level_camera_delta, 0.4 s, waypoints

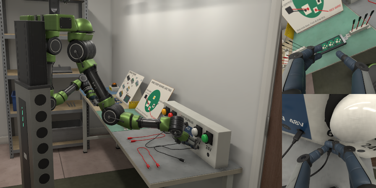R 313 631 1494, 72 62 30, 58 -30 -76, 0, tips 0 -8 143, 12 -2 143, -12 12 145. L -267 562 2078, 74 65 18, -5 32 -94, 35, tips 0 27 146, 12 -26 146, -12 -26 146. Base. Camera 692, 1 22 97, 100 -3 0

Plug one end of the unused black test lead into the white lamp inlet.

R512500505500500499500t500516491i500493496m500481491 L501500500500500500499t500500500i500500500m500500500 B500500500
